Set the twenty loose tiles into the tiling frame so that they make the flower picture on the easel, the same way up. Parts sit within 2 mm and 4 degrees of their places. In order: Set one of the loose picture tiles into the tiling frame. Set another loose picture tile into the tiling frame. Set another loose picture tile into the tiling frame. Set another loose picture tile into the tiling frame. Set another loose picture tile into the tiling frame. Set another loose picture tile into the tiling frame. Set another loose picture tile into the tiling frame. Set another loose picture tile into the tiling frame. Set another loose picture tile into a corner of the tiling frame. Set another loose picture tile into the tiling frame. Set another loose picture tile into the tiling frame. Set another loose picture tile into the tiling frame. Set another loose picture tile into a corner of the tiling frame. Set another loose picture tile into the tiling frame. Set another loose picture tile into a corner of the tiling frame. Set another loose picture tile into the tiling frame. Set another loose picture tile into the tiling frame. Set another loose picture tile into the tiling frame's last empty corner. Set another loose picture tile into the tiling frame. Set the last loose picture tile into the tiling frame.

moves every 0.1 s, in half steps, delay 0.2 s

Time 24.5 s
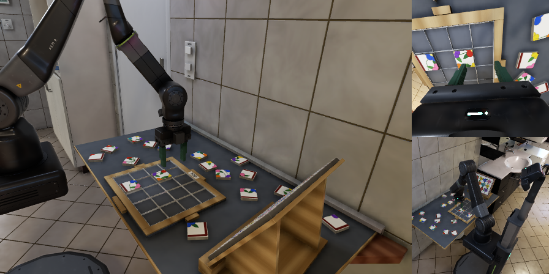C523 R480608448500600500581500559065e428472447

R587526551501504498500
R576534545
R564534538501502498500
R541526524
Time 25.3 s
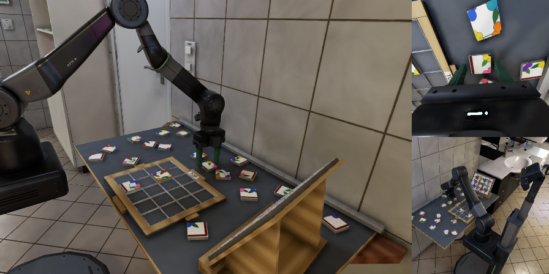C523 R505619463500600500583500556065e443492455

R498502499500502500500
hold
hold
R498498499500500500482
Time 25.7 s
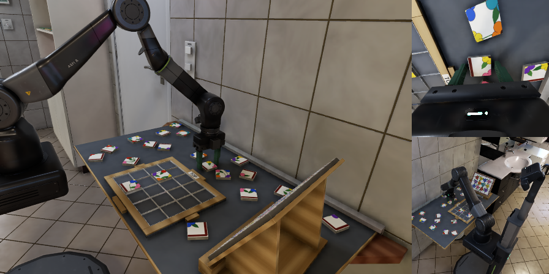C523 R505620463500600500583500556065e444493456

hold
hold
hold
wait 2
R499496502500500500495
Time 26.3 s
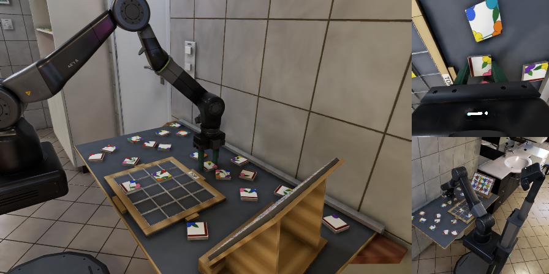C523 R505620463500600500583500556051e444493456

R499484502
R498468499501498498500
R495458494501496498500
R493456488500490500500
R491460468499474502500
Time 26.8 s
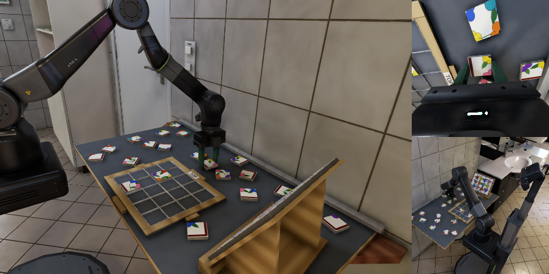C523 R505616463500600500583500556051e441489454

R486466448500456500500
R480478427500442500500
R475486415500432500500
R474494411500426500500
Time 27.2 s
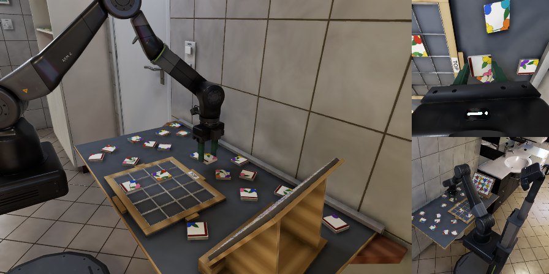C523 R503608454500600500566500575051e438482448

R474496411500424500500
R476498412500426500500
R474500411498426499500
R473506413498424499500
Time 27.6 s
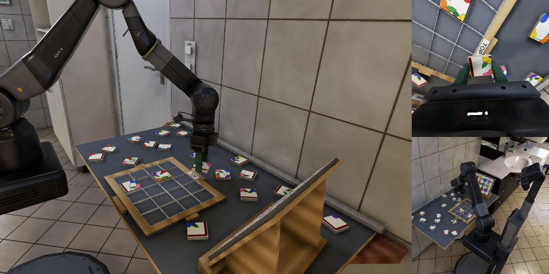C523 R498607434500600501515499599051e437478437

R475514415500426500500
R479520423500434500500
R479524436498444499500
R485520458498464499500
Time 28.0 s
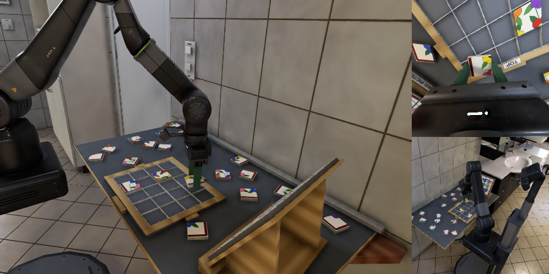C523 R493610415500600501461499592051e438478426

R492514479500482500500
R496506493500492500500
hold
hold
